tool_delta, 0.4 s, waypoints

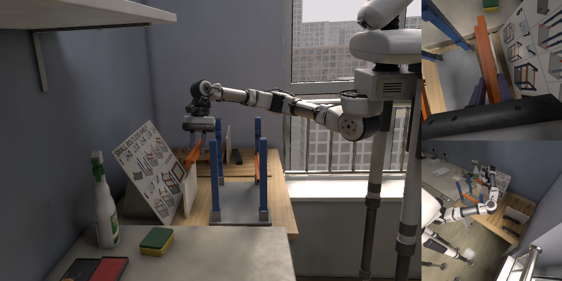R -68 382 1166, -11 90 -43, -99 -5 15, 24. Base. Camera 579, -1 28 96, 100 5 0

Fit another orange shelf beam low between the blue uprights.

R500456530509497494490 B500500500
